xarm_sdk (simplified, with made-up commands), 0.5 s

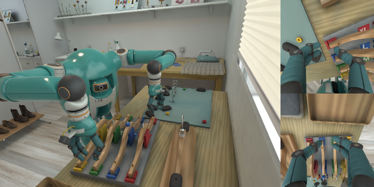R 570 -345 174, 0 1 -100, -88 -47 0, 27, tips 0 -22 146, 12 21 147, -12 22 147. L 463 117 107, 0 0 -100, 3 -100 0, 34, tips 0 26 145, 12 -25 147, -12 -25 147. Base. Camera 1004 -512 563, -66 63 -40, 71 70 -7
right.set_servo_cartesian([569.5, -344.7, 173.8, 180.0, 0.5, -61.8])
right.set_gripper_position(180)
right.move_thumb(0.0, -22.3, 145.8)
right.move_index(11.5, 21.3, 147.0)
right.move_middle(-11.5, 21.7, 147.0)
left.set_servo_cartesian([463.3, 116.9, 106.5, -179.9, -0.2, 1.8])
left.set_gripper_position(233)
left.move_thumb(0.0, 26.3, 145.5)
left.move_index(11.5, -25.3, 147.0)
left.move_middle(-11.5, -25.3, 146.8)
base.move(0.0, 0.0, 0.0)

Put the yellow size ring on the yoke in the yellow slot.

right.set_gripper_position(181)
right.move_thumb(0.0, -22.3, 145.9)
right.move_index(11.5, 21.5, 147.0)
right.move_middle(-11.5, 21.8, 146.9)
left.set_servo_cartesian([454.6, 216.9, 73.5, -179.7, 0.0, -20.2])
left.set_gripper_position(235)
left.move_thumb(0.0, 26.8, 146.2)
left.move_index(11.5, -25.5, 147.0)
left.move_middle(-11.5, -25.8, 146.8)
base.move(-0.1, 0.1, 0.0)
